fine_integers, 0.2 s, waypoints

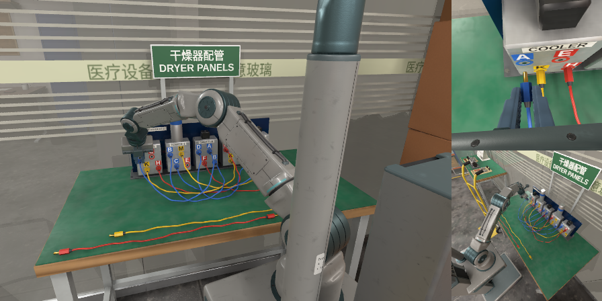R 758 278 105, 50 -6 -86, -13 -99 -1, 14. Camera -305 373 535, 85 -38 -36, -41 -91 1
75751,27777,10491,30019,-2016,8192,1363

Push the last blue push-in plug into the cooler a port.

75866,27728,10474,30022,-1999,8176,0
